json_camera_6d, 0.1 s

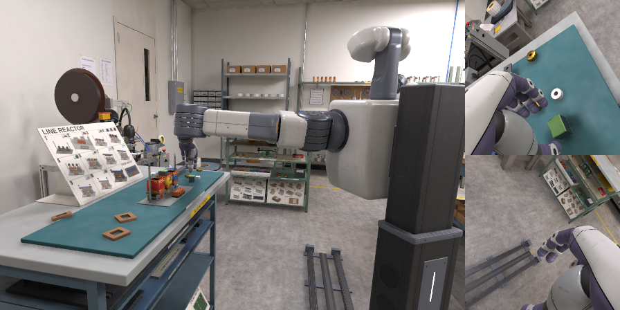R 659 -133 1377, -1 98 18, -31 -18 93, 66, tips 15 6 125, 24 87 126, 6 87 126, -9 40 66, -21 39 60. L -179 58 1284, -3 98 18, -5 18 -98, 48, tips 15 -16 124, 21 -79 125, 4 -78 125, -12 -79 122, -27 -80 109. Base. Camera 1223, 2 -98 -18
{"right": {"position": [0.659, -0.133, 1.377], "rotation": [-0.951, 0.042, -0.306, -0.308, -0.178, 0.934], "gripper": 0.066, "thumb": [0.015, 0.006, 0.125], "index": [0.024, 0.087, 0.126], "middle": [0.006, 0.087, 0.126], "ring": [-0.009, 0.040, 0.066], "little": [-0.021, 0.039, 0.060]}, "left": {"position": [-0.179, 0.058, 1.284], "rotation": [0.998, 0.036, -0.049, -0.054, 0.176, -0.983], "gripper": 0.048, "thumb": [0.015, -0.016, 0.124], "index": [0.021, -0.079, 0.125], "middle": [0.004, -0.078, 0.125], "ring": [-0.012, -0.079, 0.122], "little": [-0.027, -0.080, 0.109]}, "base": [0.000, 0.000, 0.000]}

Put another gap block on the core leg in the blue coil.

{"right": {"position": [0.659, -0.133, 1.377], "rotation": [-0.951, 0.043, -0.306, -0.308, -0.178, 0.934], "gripper": 0.066, "thumb": [0.015, 0.006, 0.125], "index": [0.024, 0.088, 0.126], "middle": [0.006, 0.087, 0.126], "ring": [-0.010, 0.040, 0.065], "little": [-0.021, 0.039, 0.059]}, "left": {"position": [-0.179, 0.064, 1.287], "rotation": [0.998, 0.036, -0.049, -0.055, 0.176, -0.983], "gripper": 0.045, "thumb": [0.015, -0.019, 0.124], "index": [0.021, -0.077, 0.125], "middle": [0.004, -0.078, 0.125], "ring": [-0.012, -0.077, 0.122], "little": [-0.027, -0.078, 0.109]}, "base": [0.000, 0.000, 0.000]}
